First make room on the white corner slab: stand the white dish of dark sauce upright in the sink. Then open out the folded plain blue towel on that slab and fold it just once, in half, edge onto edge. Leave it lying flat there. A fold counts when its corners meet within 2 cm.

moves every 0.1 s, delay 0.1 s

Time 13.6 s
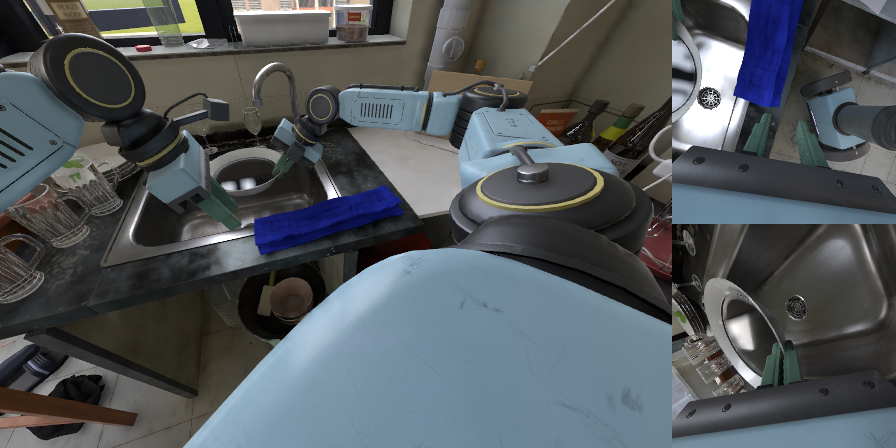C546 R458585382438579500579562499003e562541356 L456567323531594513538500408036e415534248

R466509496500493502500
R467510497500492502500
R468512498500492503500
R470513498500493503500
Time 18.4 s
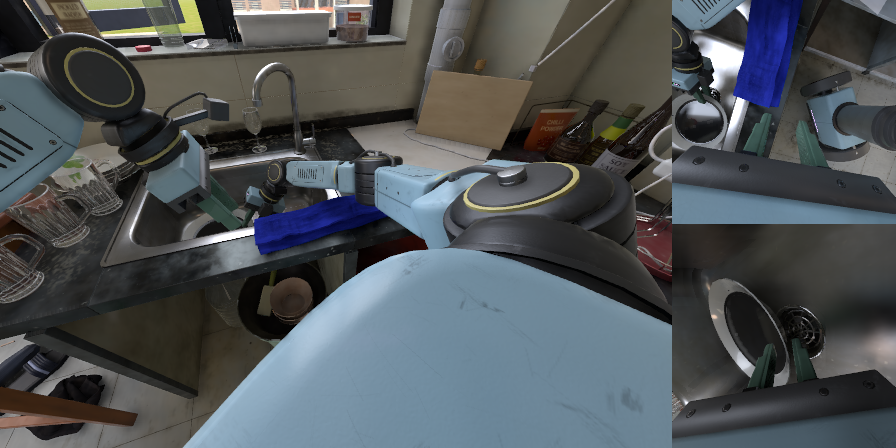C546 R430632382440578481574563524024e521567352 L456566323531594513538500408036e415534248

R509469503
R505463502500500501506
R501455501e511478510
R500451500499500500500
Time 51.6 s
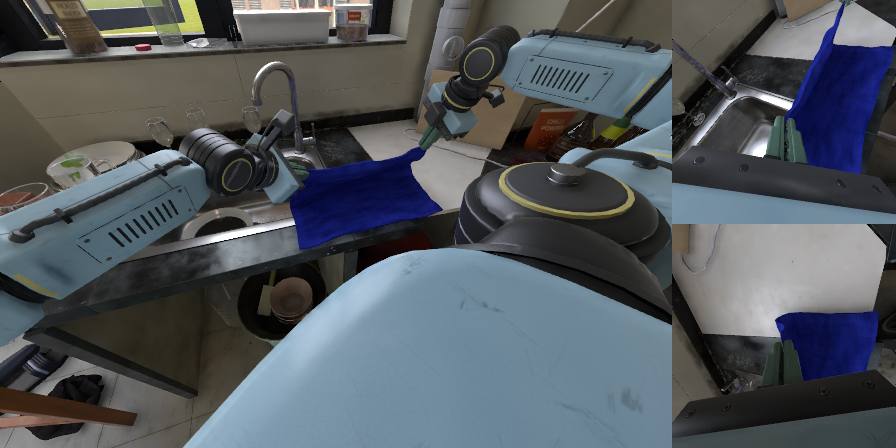C546 R554571389485592537534540415003e609523311 L482571360538557573556548433003e425540254

R509521478493500497500e503502492 L508521477486503502500e502497502
R507517483494500498500 L508517482489503501500e502501501
R505511488496500498500 L505511488492502501500
R503507492497500499500 L503507492495501501500
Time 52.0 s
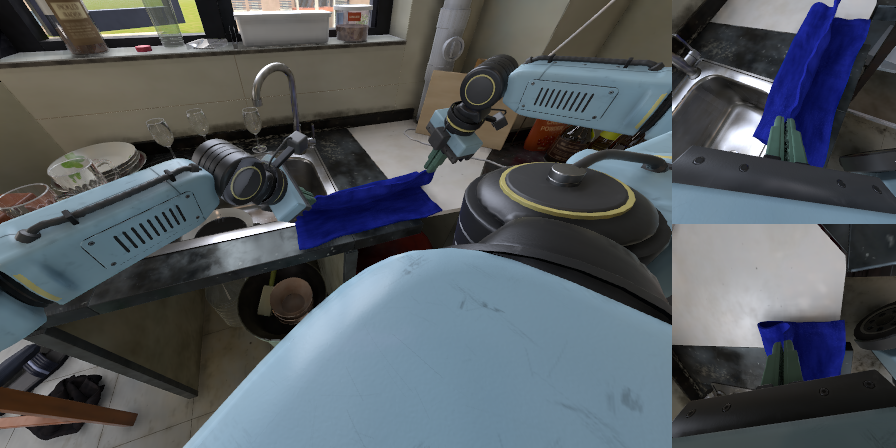C546 R558581380488595528536530412003e611523306 L486581350539571559552536423003e425539254

R502503496 L502503496497501500500
L501501499
hold
hold
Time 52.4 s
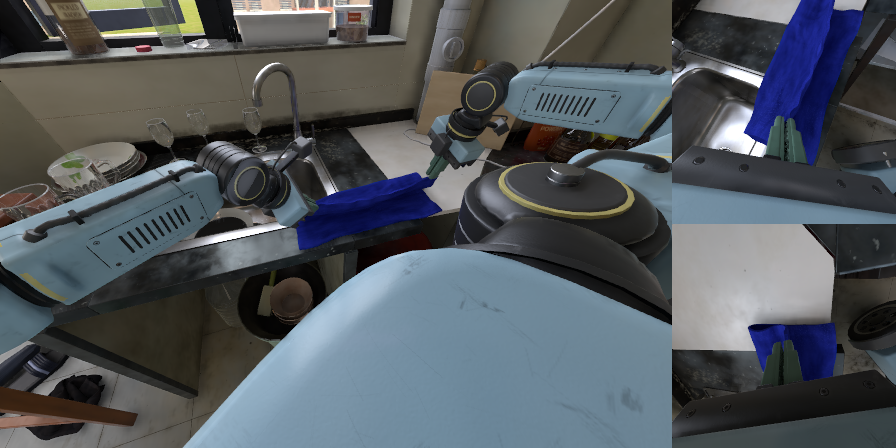C546 R559582377489596526536528411003e611523305 L487583348539574555551532420003e426539255

hold
hold
hold
R500500497499501499500 L499500497498501501500
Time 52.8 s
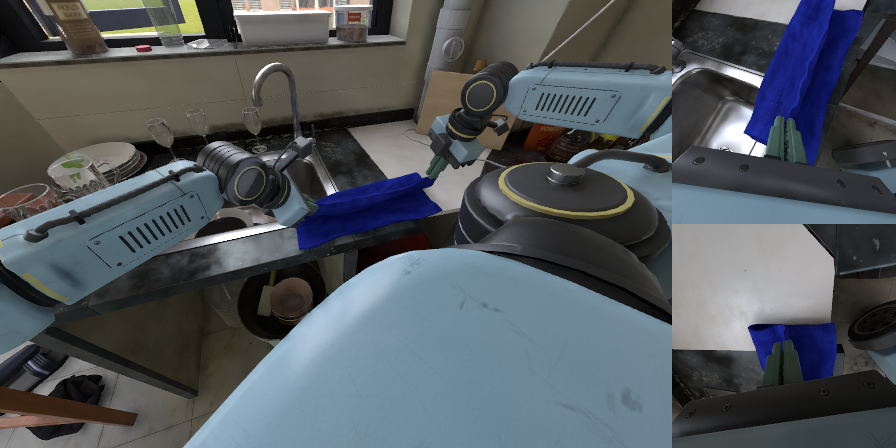C546 R559582377489596526536528411003e611523305 L487583349539574555551532420003e426540255

R499500492497501499500 L497500494496503501500
R499500485496502498500 L495499489493505501500
R499500480495503498500 L493500485490506502500
R499503479494503498500 L494502484489506503500
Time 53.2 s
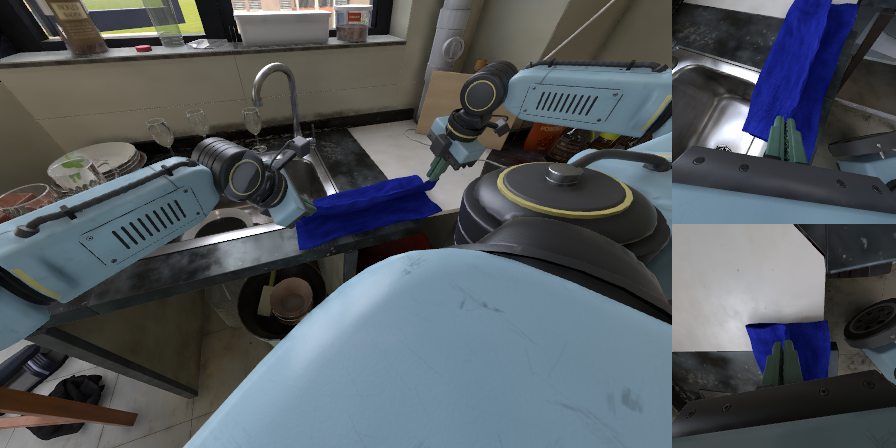C546 R559582374491597523535524409003e611522305 L485583346540578549547528417003e425539255

R500507480495502498500 L496506485490505502500
R502512485497501499500 L500511488493503502500
R502515489e503504493 L501515490496502502500
R502517492 L502516492497501501500
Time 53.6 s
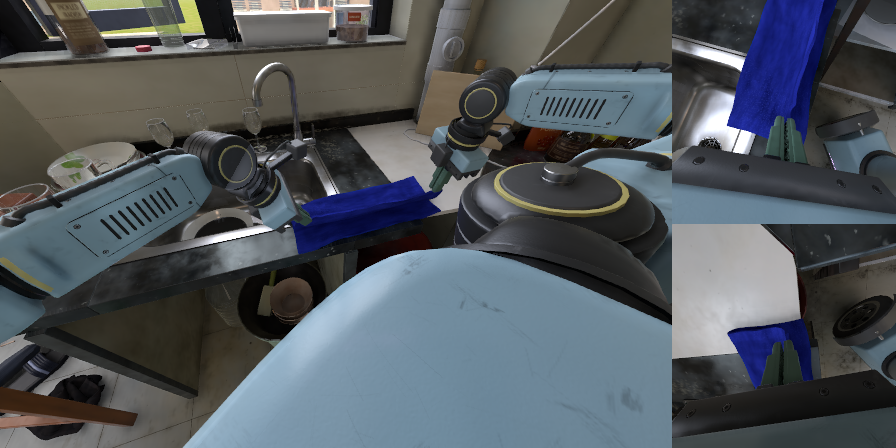C546 R559585366494598517532518407003e612520302 L484585340540585535541518410003e426539255

R502516494 L501515494498500501500
R502514496 L501513496
R501512497 L501512497499501501500
R501509498 L500509498
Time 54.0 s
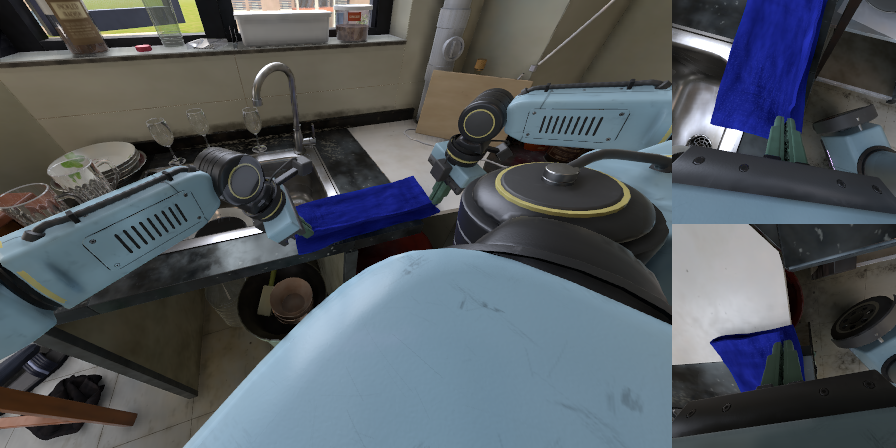C546 R559592363494598516532517407003e612521301 L484591337539586533540516410003e426541254

R500505499 L501506499499500500500
R500502500
R500501500
hold
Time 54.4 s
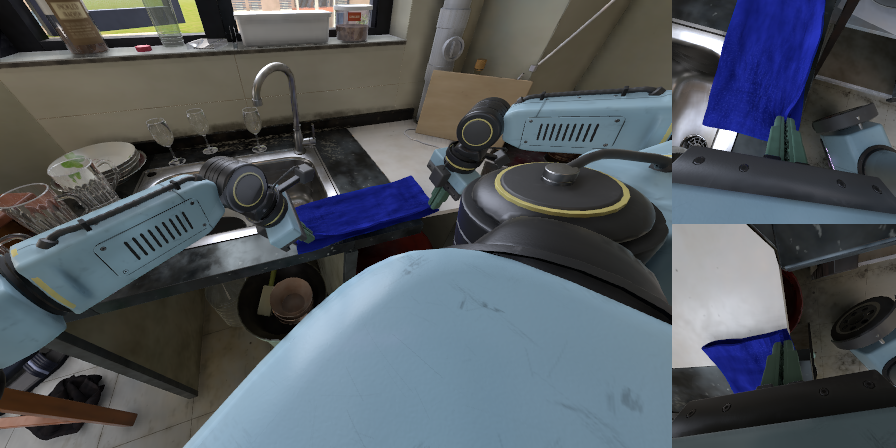C546 R560595363494598516532517407003e612521301 L485594336539587532540516409003e426543254

hold
hold
hold
hold
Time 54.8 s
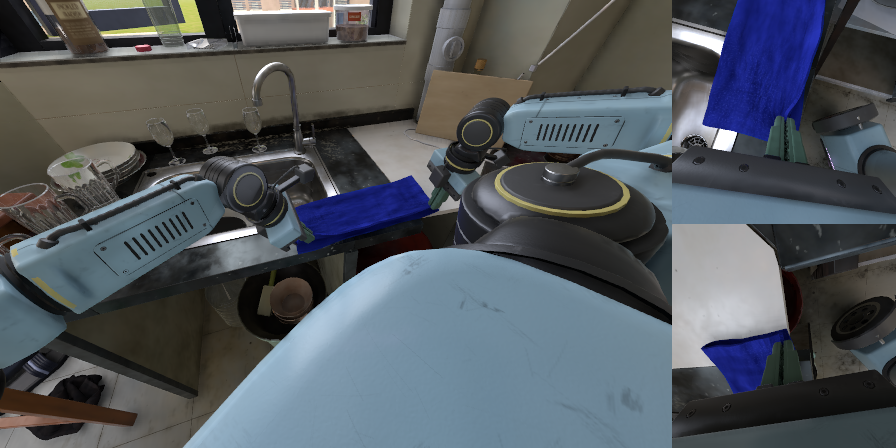C546 R560595362494598516532517407003e612521301 L485594337539587532540516409003e426543254

R499500500 L499500499e499496500
R498500501 L497500498
R498500501 L496500497
R498500501500500500517 L496501496500500500517
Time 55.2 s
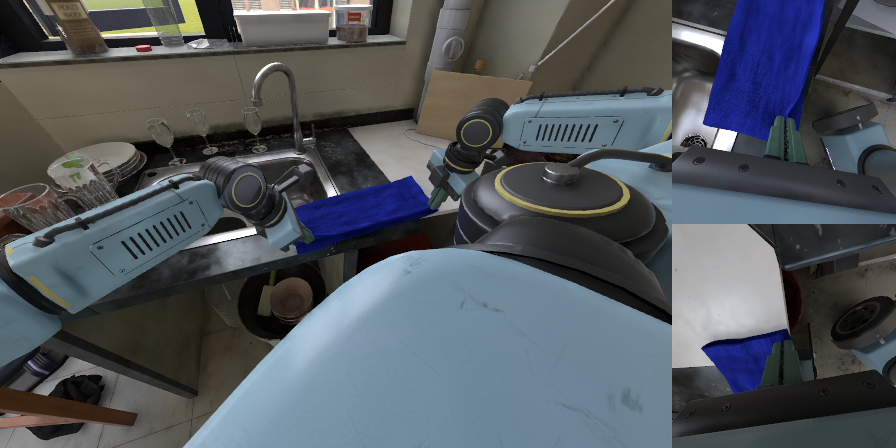C546 R559595363494598516532517407003e612521302 L484594336538587532540516409003e425542254

R498500501
L498500499
hold
hold
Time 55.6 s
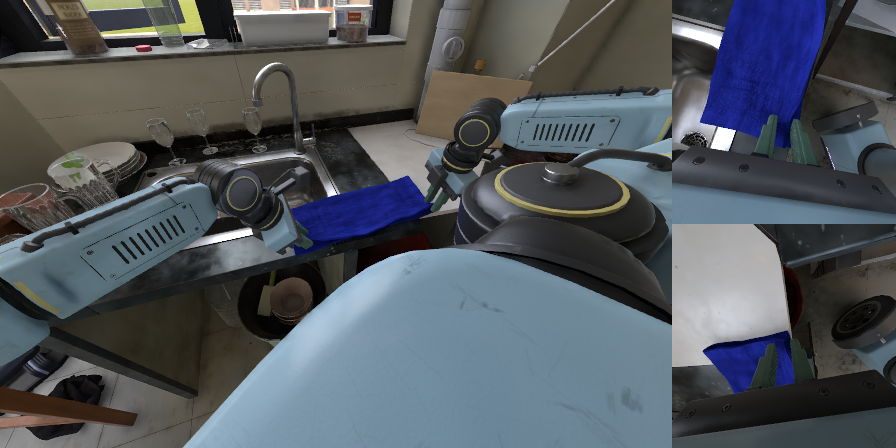C546 R559595363494598516532517407020e612522302 L483594335538587532540516410020e424542253

hold
R500499500 L500499500
R500495499 L498495499
R500489498e501501496 L496490497
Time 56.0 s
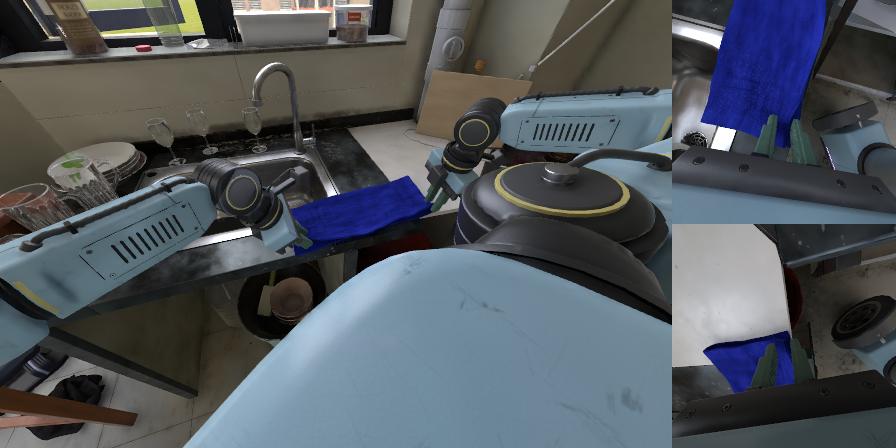C546 R559595363494598516532517407020e612521302 L483594335538587532540516409020e424542253

R500482498e501500495 L495484495
R501475498e501497493 L494477495
R501467497e501494492 L494469496
R501462498e500494494 L495464496
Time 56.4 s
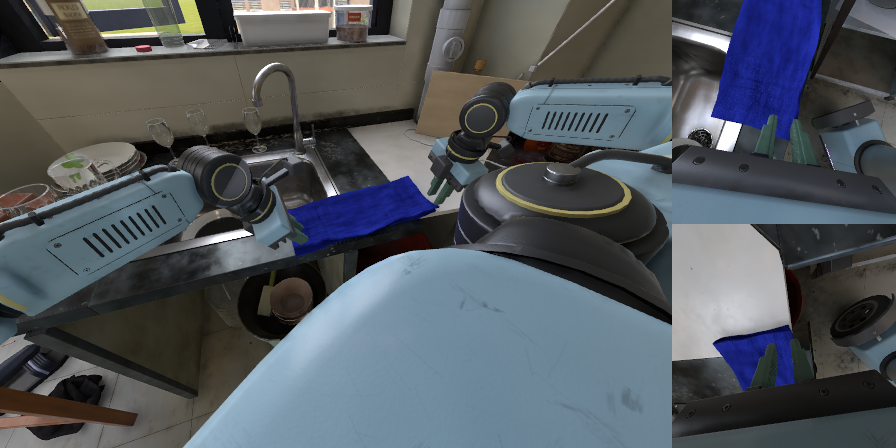C546 R559587362494598516532518407020e613521300 L481587333538587532540516410020e421538252

R501467499e500495496 L496468497
R500477499 L498478498
R500489500 L500488499
R500497500
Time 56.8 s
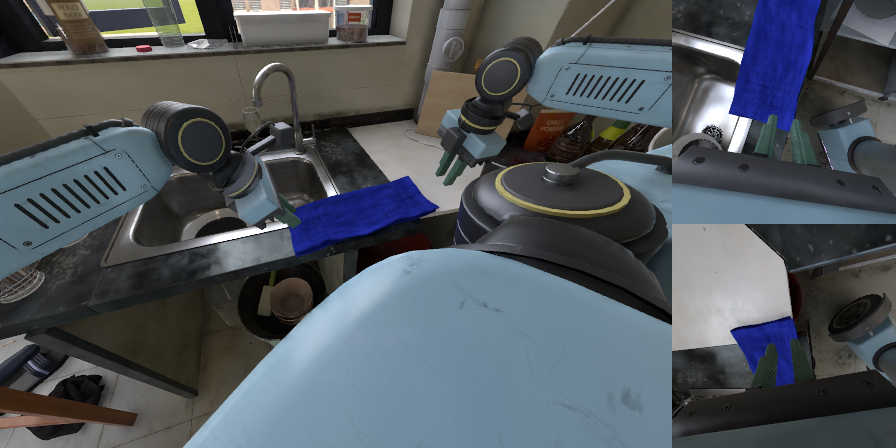C546 R559573361494598517532518407020e613519298 L479574332538587532540516410020e419531251

hold
hold
R497505504500500496507 L496498497499500501500
R493512508500500490525 L492495492497500503500
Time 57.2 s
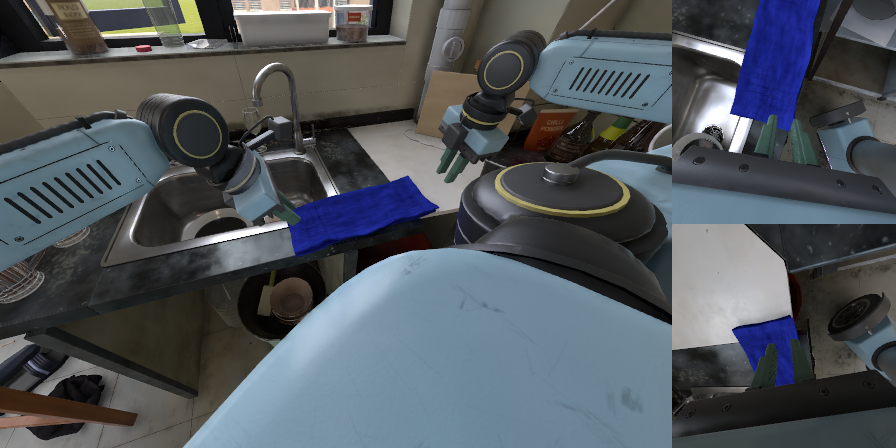C546 R559572361494598516532517407020e613518298 L479573332538587532540516410020e419531251

R488520514500500483500 L486491485496500505500
R484526518501501478526 L480488478494499507500
R482529521501501475500 L475485472492499508500
R482529521501500475511 L473483469491499509500e488475487
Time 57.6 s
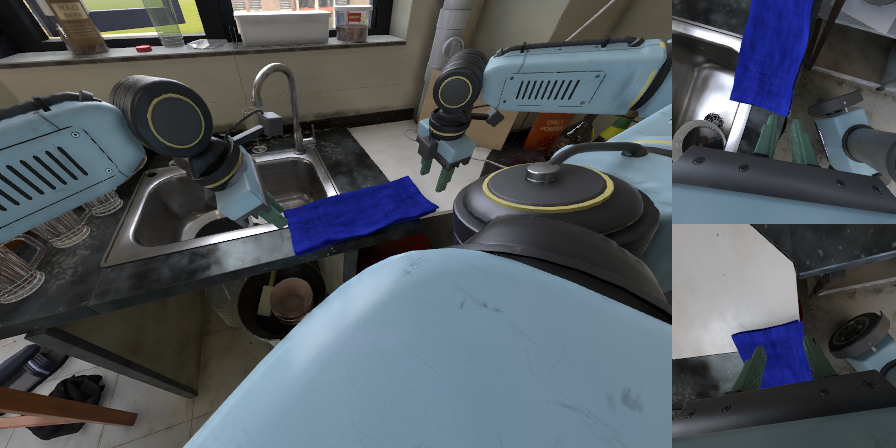C546 R554580367517597517535510407059e605516316 L473570325532591527539513409020e415526248

R486526516501500480500 L475483471492500509500e489476486
R490523510501500487500 L478485474493500508500e492480488
R496519505501500494500 L484489481495500506500
R499516501 L490493489497499504500
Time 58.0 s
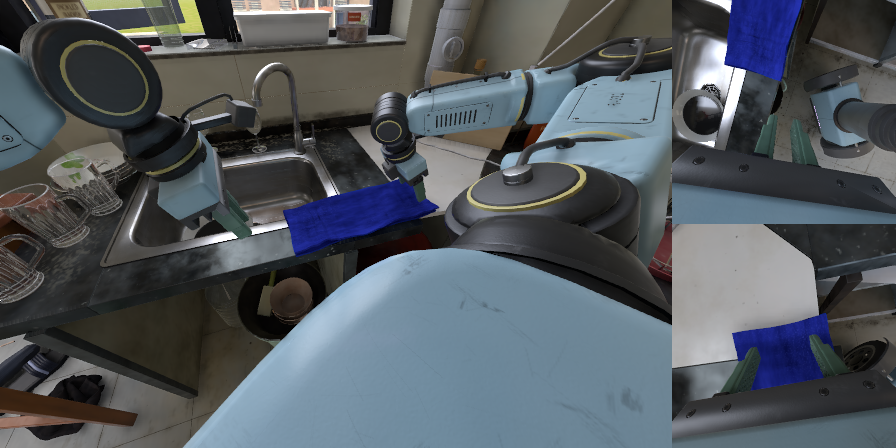C546 R548592374545588517536500407070e590524338 L463563313520597516539508408020e410516242

R500511500 L496497494498500502500
R500507500500499500500
R500504500
L500500501
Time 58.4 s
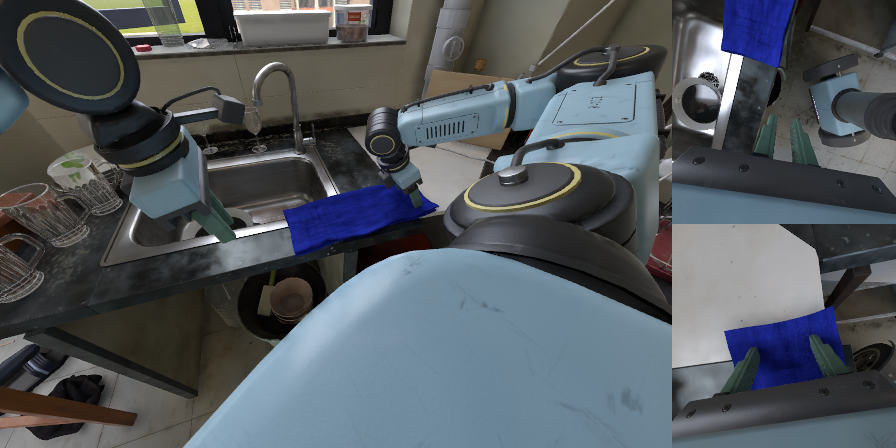C546 R548597374546587518536500407070e589525340 L460561310516598513539506408020e410514241

hold
hold
R504502502
R510502505
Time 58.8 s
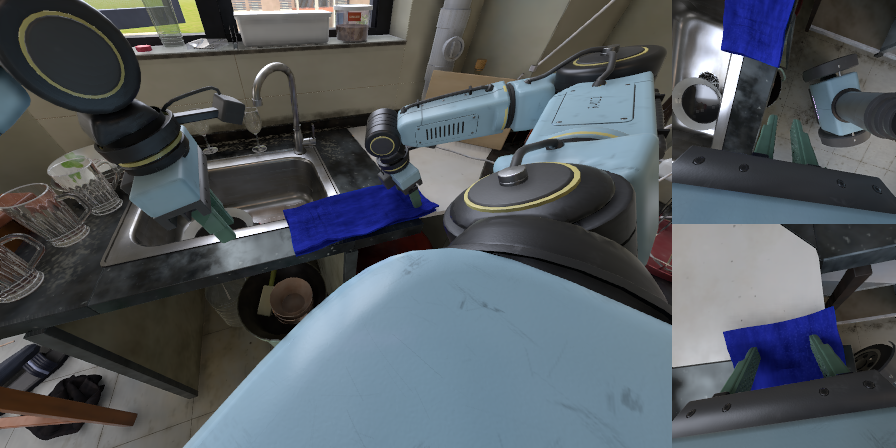C546 R548597375547587519537500407070e588525340 L460561310516598513539506408020e410514241

R519502510500499500500
R526502514500498500500
R529502516499497500500
R530502517499497500500
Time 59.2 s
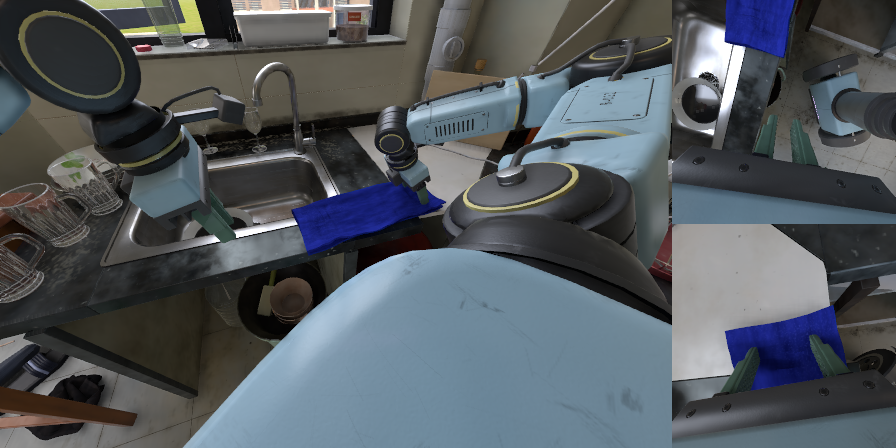C546 R554597378546587519538500408070e591522337 L460561310516598513539506408020e410514241

R530502519500497500500e509494489
R529502520500497500500
R527502521500496500500
R526502522500495500500
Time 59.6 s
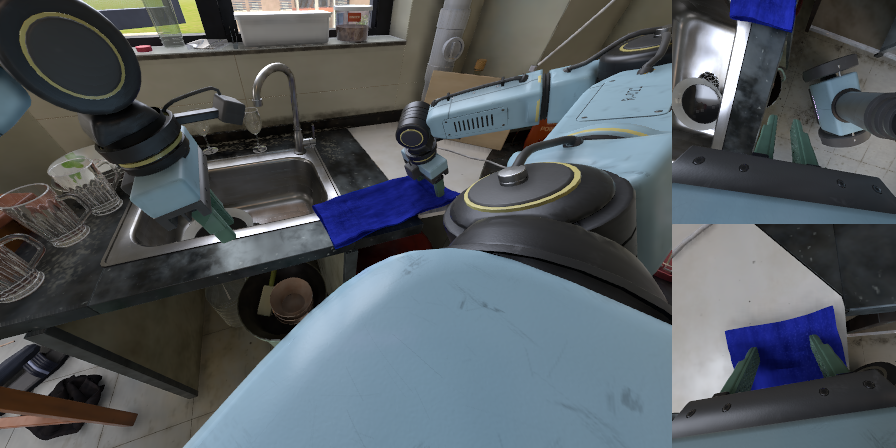C546 R566597386545587521542500409070e595519333 L460561310516598513539506408020e410514241

R522502525500493500500
R518502528500491499500
R511503531500488499500
R504503532500486500500
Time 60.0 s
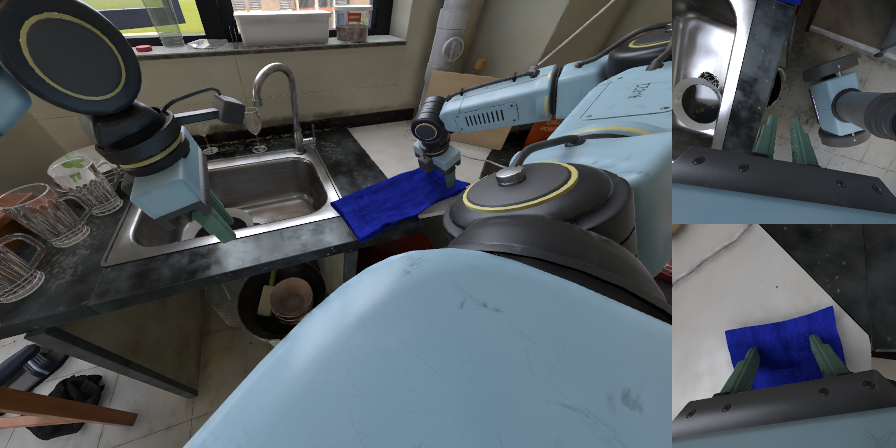C546 R575597397543587525551500414070e595518332 L460561310516598513539506408020e410514241

R497502533500484501500
R491503533500483500500
R486503533500483500500
R484502532500483500500
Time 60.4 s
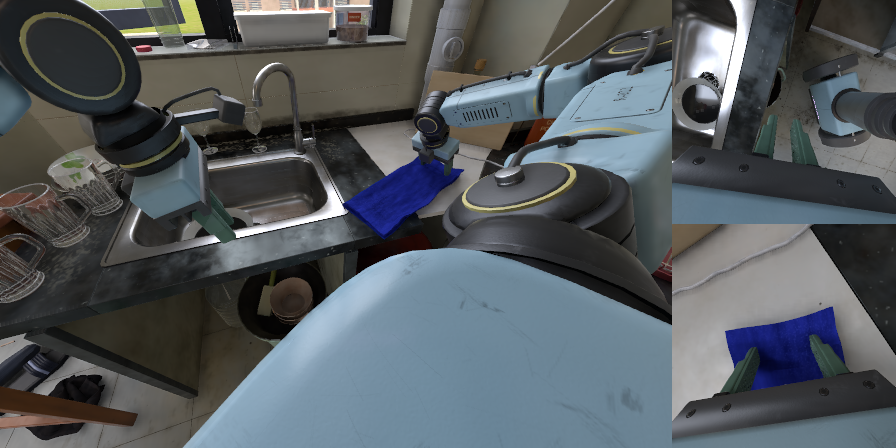C546 R575597410537587534569500427070e593520335 L460561310516598513539506408020e410514241

R482503531500482500500
R481503530500482501500
R480503530500483501500
R479503530500483500500
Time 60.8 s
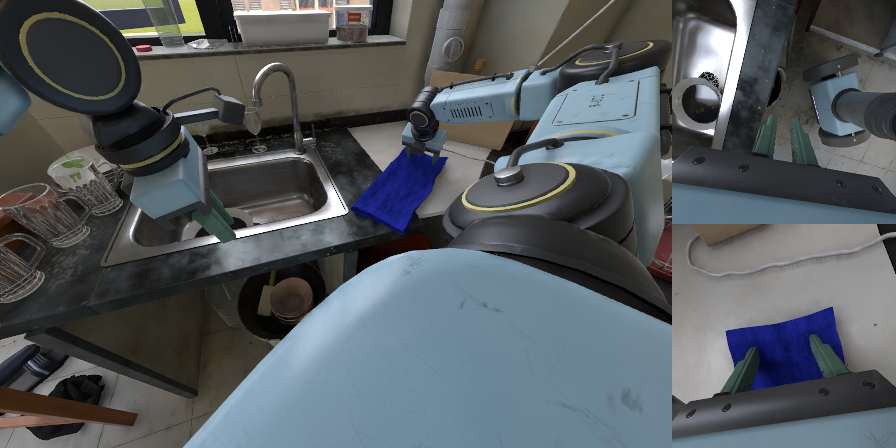C546 R567597424527587542585500447070e589525340 L460561310516598513539506408020e410514241

R478503530500483500500
R478503530500484500500
R478503529500484500500
R477503529500484500500
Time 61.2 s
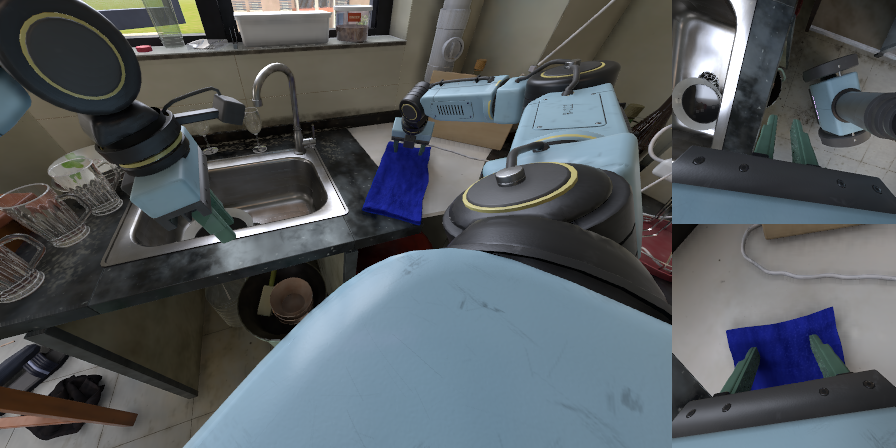C546 R559597436516587547595499469070e582531346 L460561310516598514539506408020e410514241

R477503529500484500500
R477503529500486500500
R479503527500487500500
R481502523500489500500
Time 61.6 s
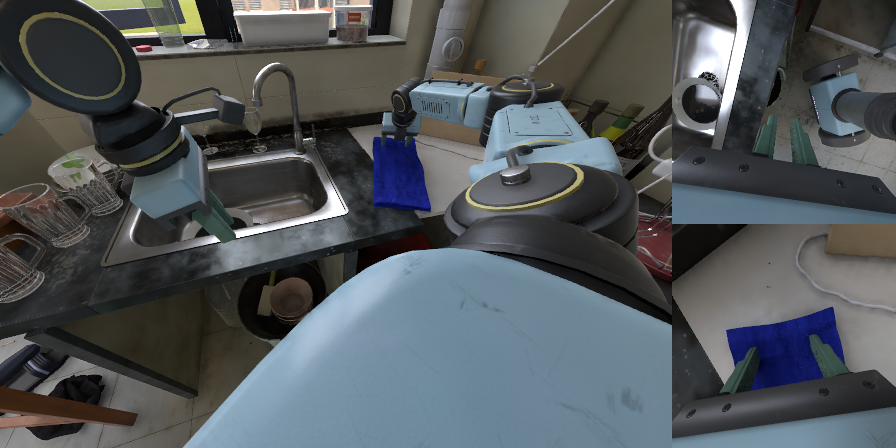C546 R549597448505587549600500490070e572538352 L460561310516598514539506408020e410514241

R487498516500493500500
R492493508500496500500
R497485500501498500500
R500479492
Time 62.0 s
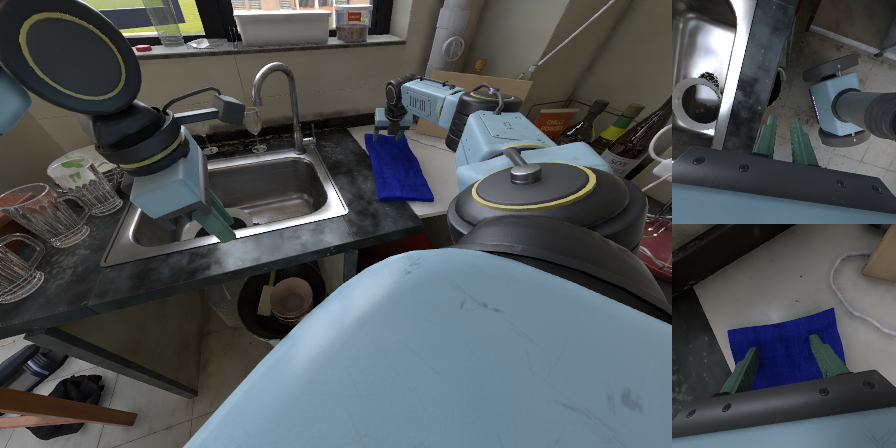C546 R544595455499587549600500502070e562541355 L460561310516598513539506408020e410514241

R501475480500500500500
R501476470498500500500
R503480462495500500500
R504485457491500501500
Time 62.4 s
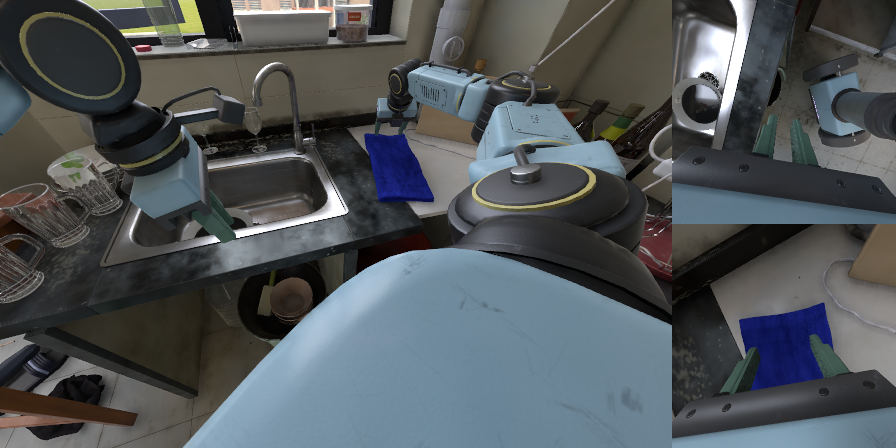C546 R544586447499587549600499502070e573535351 L460561310516598513539506408020e410514241

R506491454486500500500
R507494452483500500500
R506496452482500500500e515494489
R507496451481500500500e513498490
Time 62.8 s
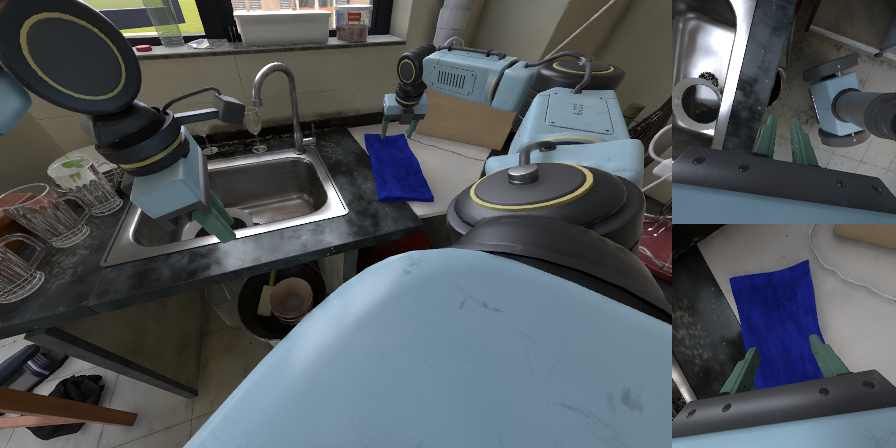C546 R546581427500594533600499503070e584528345 L460561310516598513539506408020e410514241

R506495452482500500500e511496491
R506495456483500500500
R505497466486500500500
R503498478491500500500
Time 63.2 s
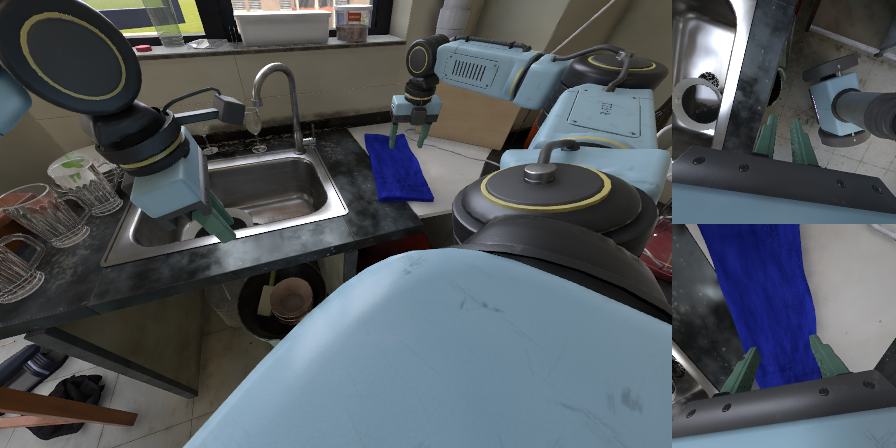C546 R549579407500600508600499503070e589526340 L460561310516598513539506408020e410514241

R502499489495500500500
R500499496
hold
hold
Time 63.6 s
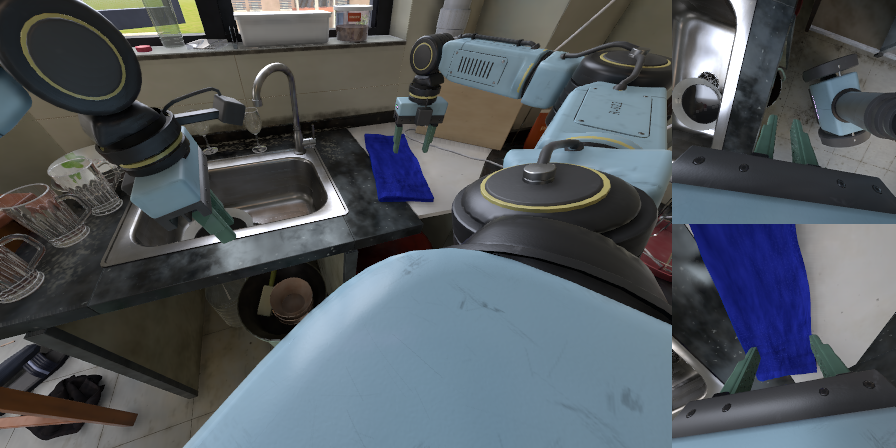C546 R550578401500600500600500503070e590526339 L460561310516598513539506408020e410514241

R500506500
R500513500
R500522500
R501528500
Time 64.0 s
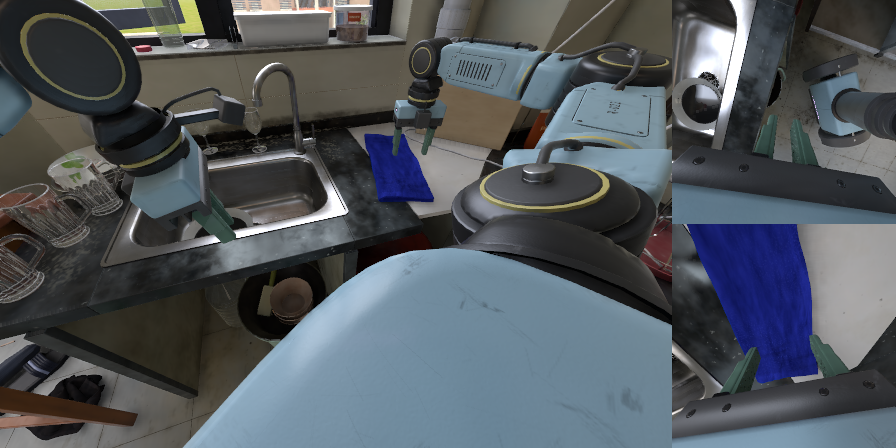C546 R550581401500600500600500503070e590526339 L460561310516598513539506408020e410514241

R500529500
R500526500
R500521500
R500515500
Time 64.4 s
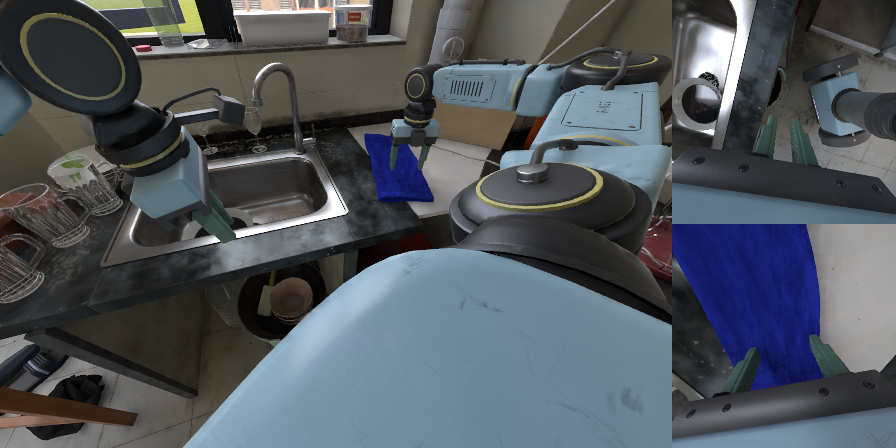C546 R550593401500600499600500503070e589526339 L460561310516598513539506408020e410514241

R500510500
R500506500
R500503500
hold
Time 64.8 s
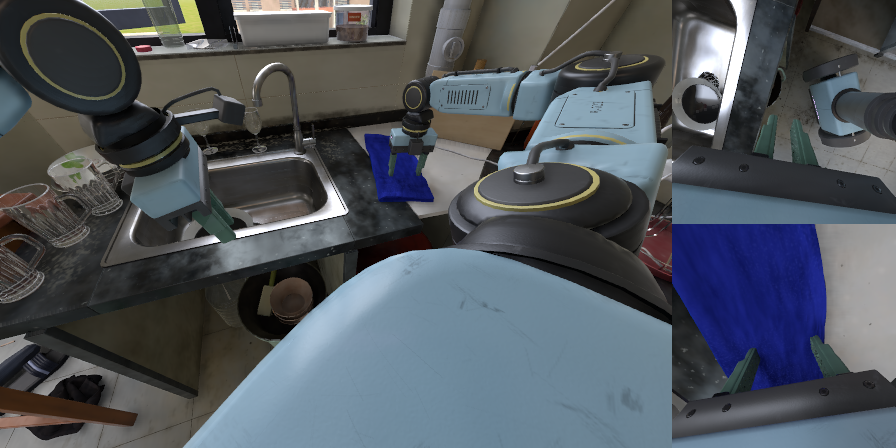C546 R550598401500600500600500503070e589527340 L460561310516598513539506408020e410514241

hold
R504502500500498500500
R508502500500496500500
R515502501500494500500
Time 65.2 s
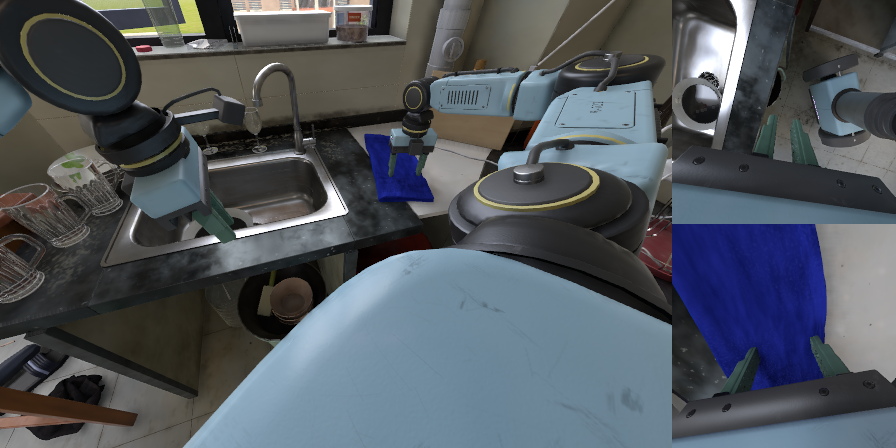C546 R550598401500600500600500504070e589527340 L460561310516598513539506408020e410514241

R520502502500492500500
R523502503500490499500
R525502504500489499500
R525502504500489500500
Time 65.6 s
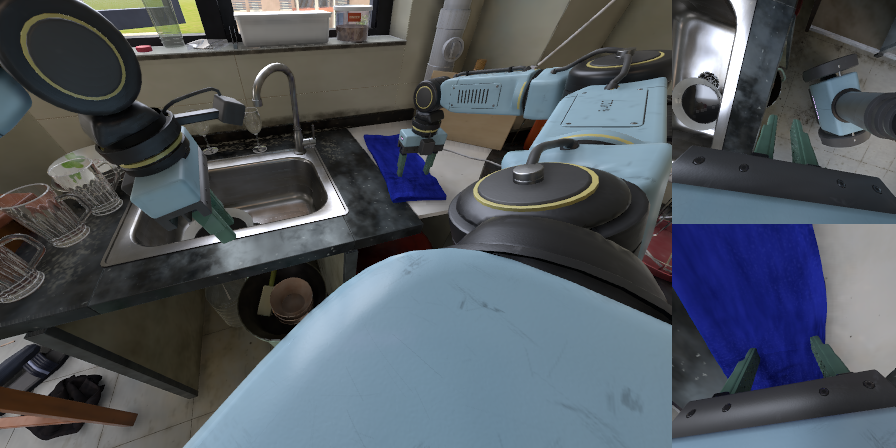C546 R557598402500600500599500515070e591525338 L460561310516598513539506408020e410514241

R524501505500490500500
R519499505500492499500e506512495
R513497504500494499500e506522497
R507491502e504516498
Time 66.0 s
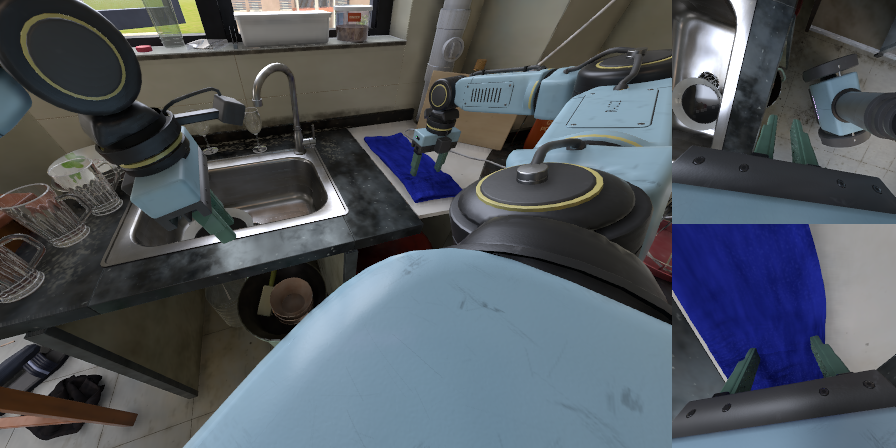C546 R567598404500600500596500529070e593527336 L460561310516598513539506408020e410514241

R504484500
R503474498500502500500
R505466497500505500500
R507459497500507500500
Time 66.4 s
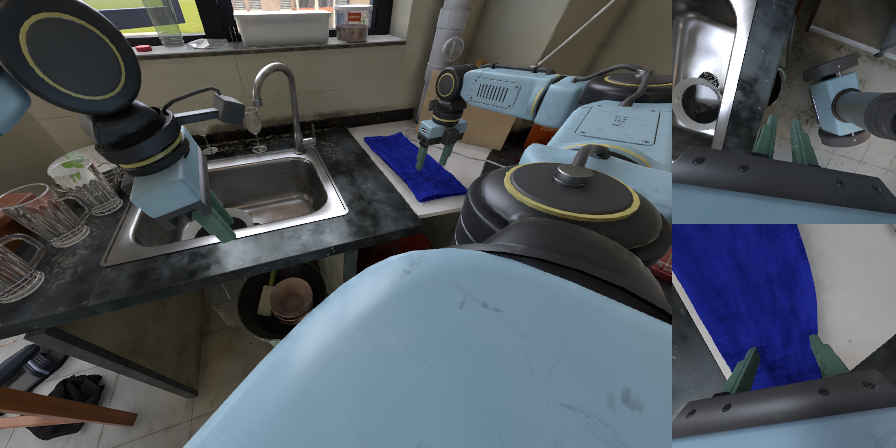C546 R569591404500600500595500531070e595530334 L460561310516598513539506408020e410514241

R509456496499509500500
R509456495499510500500
R508459496500509500500
R506469497500506500500
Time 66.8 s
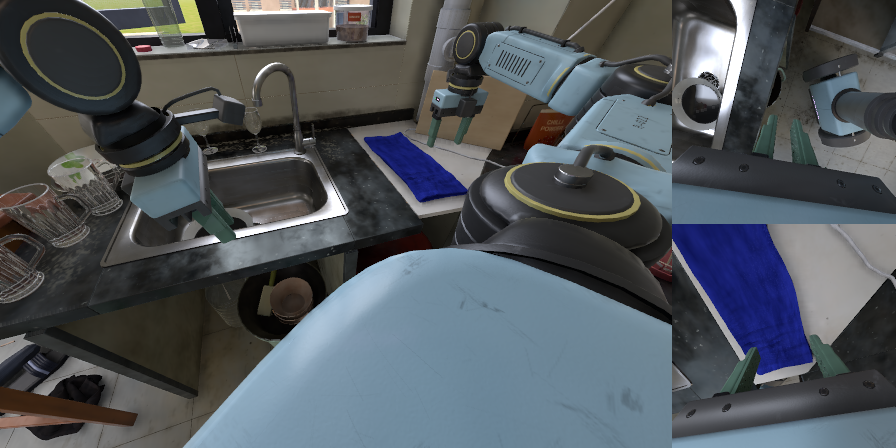C546 R573572402500600500598500518070e596528332 L460561310516598513539506408020e410514241

R504481498500504500500
R502491499
hold
hold
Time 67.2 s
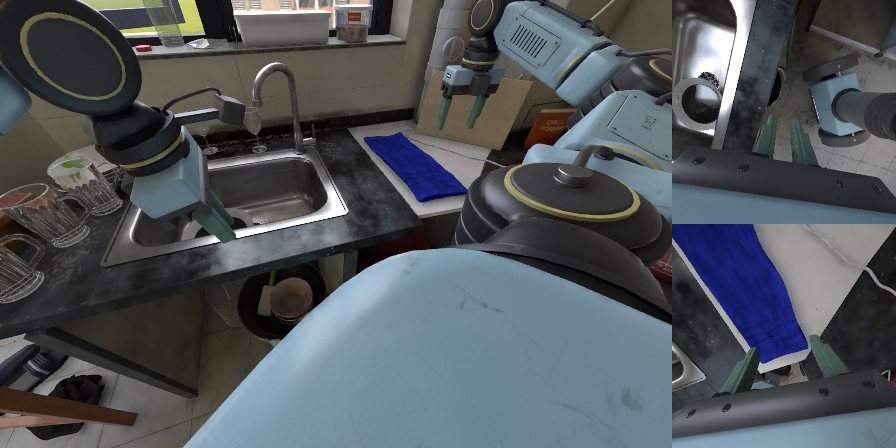C546 R575562401500600500599500512070e596527332 L460561310516598513539506408020e410514241

hold
hold
hold
hold
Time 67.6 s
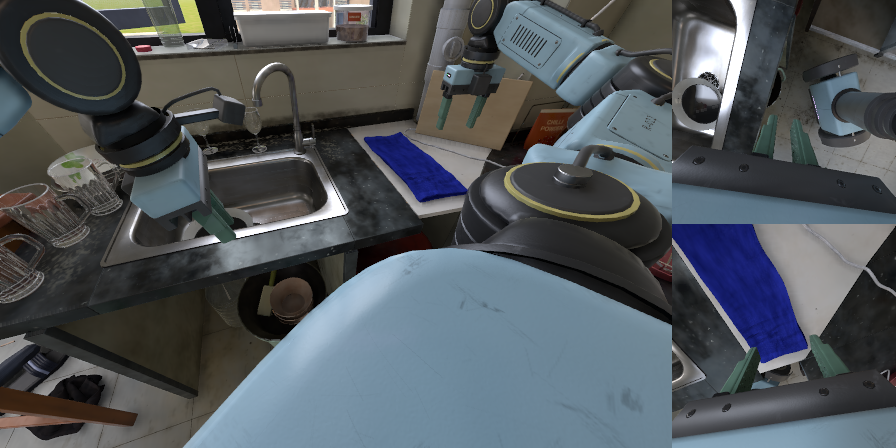C546 R575562401500600500599500512070e596527333 L460561310516598513539506408020e410514241

hold
hold
hold
hold
